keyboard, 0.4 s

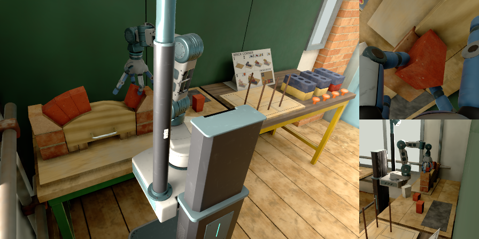R -177 530 1063, 0 100 0, -49 0 87, 49, tips 0 -34 156, 109 0 150, 0 35 157, -97 0 156. Base. Camera 783, 4 55 84, 100 -7 0

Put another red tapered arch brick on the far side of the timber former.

> a4 f11 s2 x15
